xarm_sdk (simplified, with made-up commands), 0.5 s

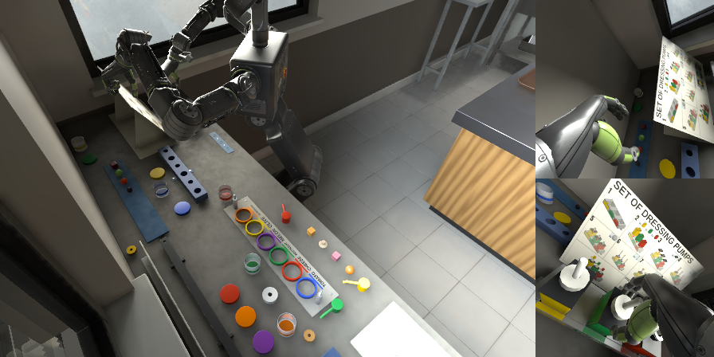R 458 -11 142, 1 -2 -100, 64 77 -1, 58, tips 15 10 124, 24 83 125, 6 83 125, -10 40 66, -22 39 59. L 422 333 346, 1 0 -100, -100 0 -1, 59, tips 15 -10 124, 24 -84 126, 7 -84 125, -10 -40 66, -21 -39 59. Base. Camera -284 1176 962, 15 -67 -73, -97 -23 1
right.set_servo_cartesian([458.3, -10.8, 142.4, -179.4, 1.6, 140.0])
right.set_gripper_position(516)
right.move_thumb(15.0, 10.2, 124.0)
right.move_index(23.7, 83.5, 125.3)
right.move_middle(6.3, 83.5, 125.4)
right.move_ring(-9.8, 40.2, 65.7)
right.move_little(-21.5, 38.6, 59.2)
left.set_servo_cartesian([422.2, 333.3, 345.6, -179.7, 0.3, -90.2])
left.set_gripper_position(525)
left.move_thumb(15.0, -9.8, 124.3)
left.move_index(24.2, -84.2, 125.5)
left.move_middle(6.6, -83.9, 125.4)
left.move_ring(-9.8, -40.1, 66.0)
left.move_little(-21.1, -39.4, 59.5)
base.move(0.0, 0.0, 0.0)

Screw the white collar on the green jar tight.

right.set_servo_cartesian([460.6, -10.4, 143.5, -179.8, 1.0, 181.9])
right.set_gripper_position(517)
right.move_thumb(14.7, 9.7, 124.1)
right.move_index(24.2, 84.0, 125.3)
right.move_middle(6.3, 83.4, 125.5)
right.move_ring(-9.8, 40.2, 65.8)
right.move_little(-21.2, 38.6, 59.0)
left.set_servo_cartesian([422.4, 333.6, 345.5, -179.7, 0.2, -90.2])
left.set_gripper_position(521)
left.move_thumb(14.9, -10.1, 124.3)
left.move_index(24.2, -85.0, 125.5)
left.move_middle(6.7, -83.7, 125.4)
left.move_little(-21.7, -39.5, 59.0)
